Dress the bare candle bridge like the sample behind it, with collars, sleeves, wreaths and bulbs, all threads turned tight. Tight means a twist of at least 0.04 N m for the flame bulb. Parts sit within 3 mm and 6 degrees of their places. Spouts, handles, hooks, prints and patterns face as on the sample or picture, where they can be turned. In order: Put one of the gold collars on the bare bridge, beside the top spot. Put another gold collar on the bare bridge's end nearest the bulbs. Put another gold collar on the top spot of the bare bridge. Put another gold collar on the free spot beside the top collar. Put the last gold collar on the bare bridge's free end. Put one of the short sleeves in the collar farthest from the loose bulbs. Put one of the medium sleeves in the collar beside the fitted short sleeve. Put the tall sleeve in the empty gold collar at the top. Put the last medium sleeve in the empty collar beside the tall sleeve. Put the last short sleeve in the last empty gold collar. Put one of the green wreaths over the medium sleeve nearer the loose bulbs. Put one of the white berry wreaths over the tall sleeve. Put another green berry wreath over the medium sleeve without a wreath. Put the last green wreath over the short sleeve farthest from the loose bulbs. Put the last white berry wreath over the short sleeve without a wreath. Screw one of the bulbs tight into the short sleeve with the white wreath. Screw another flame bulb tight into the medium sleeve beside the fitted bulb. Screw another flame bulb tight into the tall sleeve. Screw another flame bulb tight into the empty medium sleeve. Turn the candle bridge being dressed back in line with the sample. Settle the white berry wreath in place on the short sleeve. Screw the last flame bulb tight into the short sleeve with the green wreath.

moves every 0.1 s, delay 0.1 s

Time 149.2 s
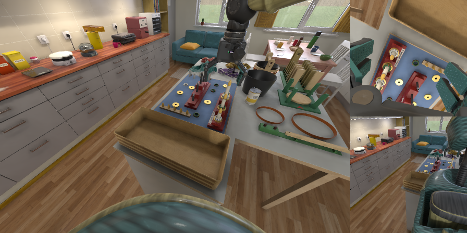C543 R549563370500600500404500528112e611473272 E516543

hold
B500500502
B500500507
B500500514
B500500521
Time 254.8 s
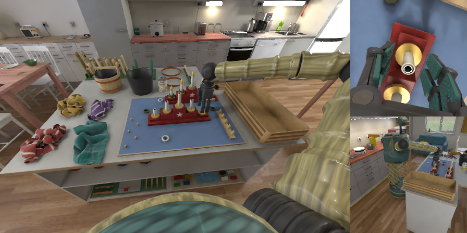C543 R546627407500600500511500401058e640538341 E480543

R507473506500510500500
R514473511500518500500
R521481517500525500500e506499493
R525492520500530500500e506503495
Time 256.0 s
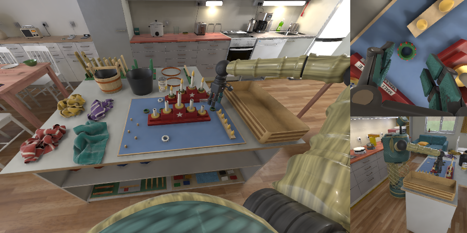C543 R569633426500600499424499435058e644540338 E480543

R499511500
R499503499
hold
hold
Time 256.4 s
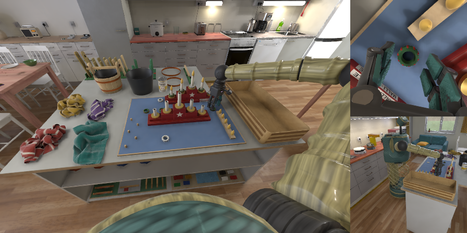C543 R570638426500600500423500436058e643542340 E480543

R500503500500506500500
R499507500500511500500
R499509500500514500500
R499510499500514500500
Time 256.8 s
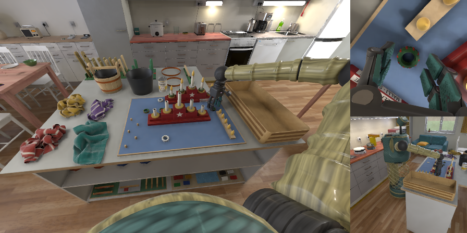C543 R569640426500600500417500445058e643542340 E480543

R500510499500509500500
R500509499
R500505500
hold
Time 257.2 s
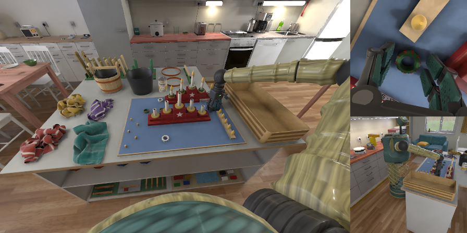C543 R570644426500600500411500454058e642542341 E480543

hold
R499499499
R499500499500500500481
hold
hold
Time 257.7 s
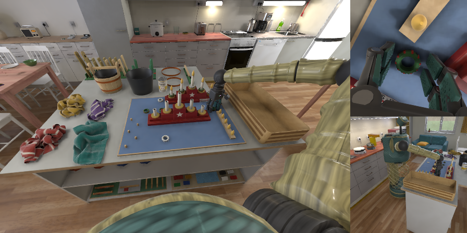C543 R570644426500600500411500454055e642542341 E480543

hold
R500499500500500500496
R500499500500500500496
R499498499
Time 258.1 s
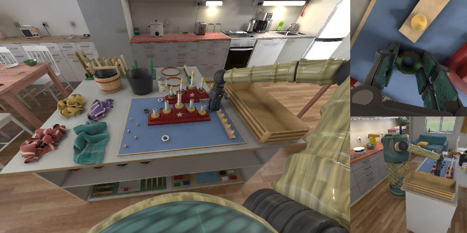C543 R570644426500600500411500454041e642542341 E480543

R498490499500499500500e504501497
R497481498500498500500
R493469496500494500500
R487460493500490500500
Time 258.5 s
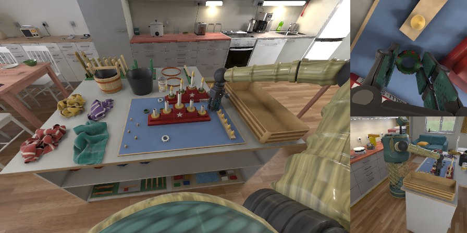C543 R569641426500600500412500453041e643542340 E480543

R480456490500484500500e499487495
R475459487500480499500e496487498
R472464486500477499500
R471468486499475500500
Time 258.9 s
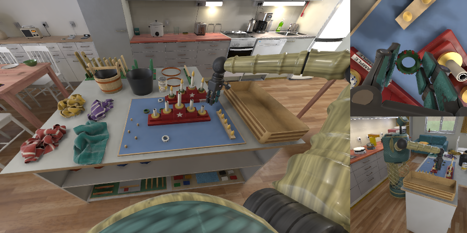C543 R562623422500600501424500435041e642537338 E480543

R469469485499474500500
R468472484500474500500e489488504
R467473484500473500500e489489504
R468475484500473500500e488489505
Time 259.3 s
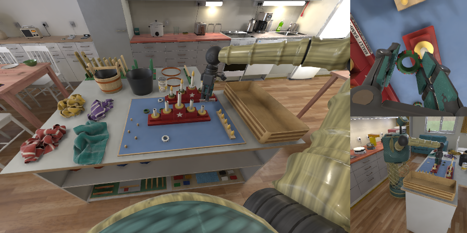C543 R549610416501600500454501411041e638530339 E480543

R467478483500472500500e487488506
R466483483499472500500e486489507
R469492485499475500500
R474503488500479500500
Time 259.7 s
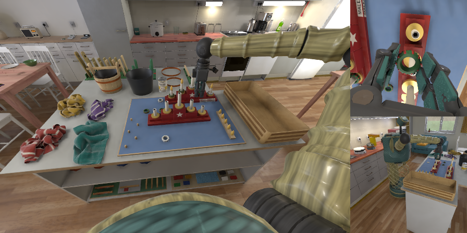C543 R535600409501600500494500400041e632525342 E480543

R485512492500487501500
R493515496500493501500
R498510499
hold
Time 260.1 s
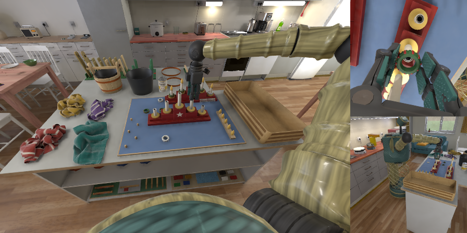C543 R527604406500600500516500401041e628524345 E480543

R499500499
hold
hold
hold
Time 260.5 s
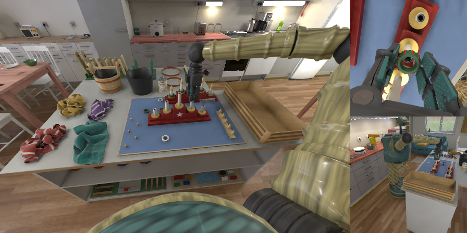C543 R527605405500600500517500401041e628524345 E480543

R500503500
R500507500
R499510500
R499512500e500506504
R500518500e501509505
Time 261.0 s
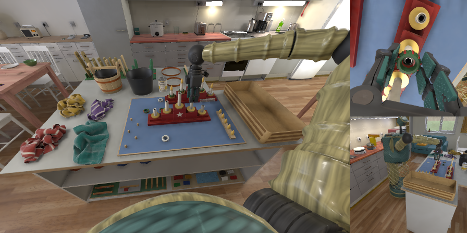C543 R527608406500600500517500401041e628525346 E480543

R500524500
R500527500
R499526499
R499521499
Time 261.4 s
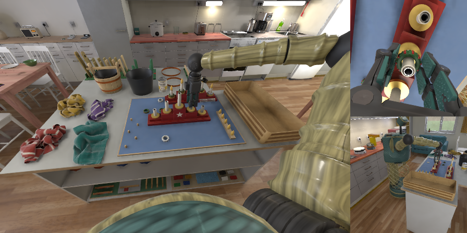C543 R527617406500600500517500401041e628528348 E480543

R499514499
R500507499
hold
R500500500
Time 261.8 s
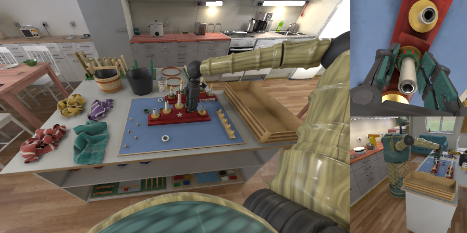C543 R527624405500600500517500401041e627530349 E480543

hold
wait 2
R499500500500500500517
hold
hold
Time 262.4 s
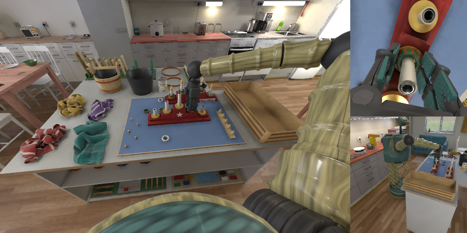C543 R527624406500600500517500401042e627530349 E480543

hold
R500494499e503502499
R500485499
R499473499
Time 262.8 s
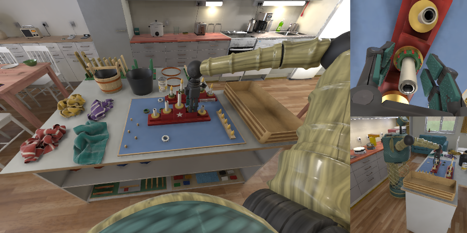C543 R527624406500600500517500401058e627530349 E480543

R497460498
R495451495e502486490
R494448493e500485490
R491451489500499500500e497483491
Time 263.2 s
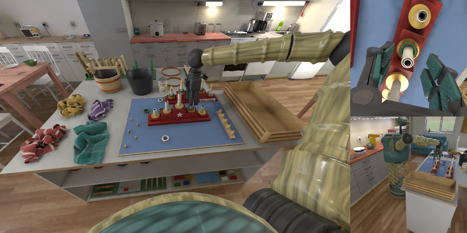C543 R526608405500600500517500401058e628526346 E480543

R486457485e494481493
R482468480499499500500e492483496
R481482478499498499500e491487499
R479495476e490490501
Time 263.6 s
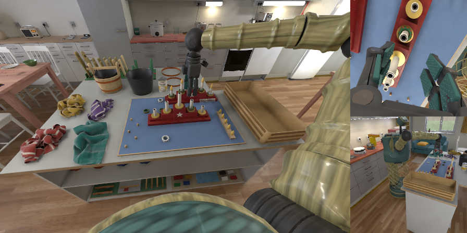C543 R521590399500600500518500402058e627518343 E480543

R475507472500498500500e488492504
R472516469500498500500e485493507
R471524467499498500500
R471530467499498501500
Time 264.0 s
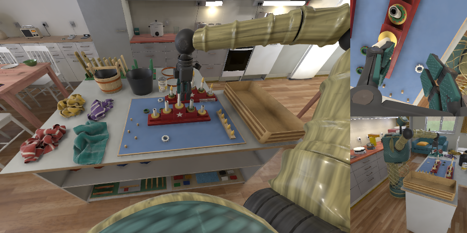C543 R511591387501600501521501402058e621514344 E480543

R472533468500498501500
R473535469500498500500e476499516
R474537471499498500500
R477541474499498501500
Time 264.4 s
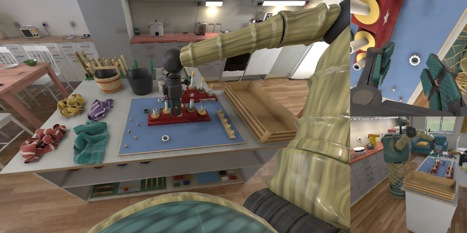C543 R499605373501600501524501403058e610512350 E480543

R480544477500498501500e472505519
R484546480e473510520
R488547486e475513520
R493541492500499501500e481513516
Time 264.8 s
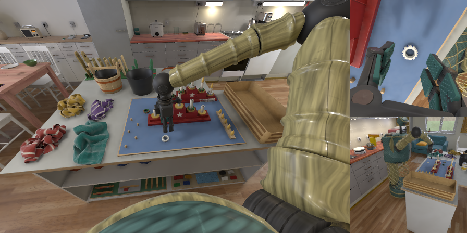C543 R490623363501600500526500403058e598514358 E480543

R496529496e488511511
R499517498
R500507499
hold
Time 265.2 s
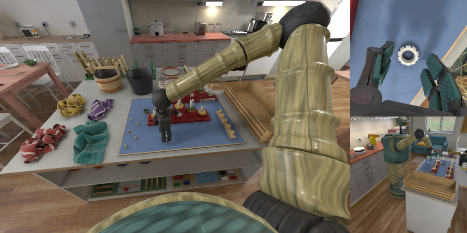C543 R488637361500600500527500404058e591518363 E480543

hold
R500507500
R499514501
R499516500
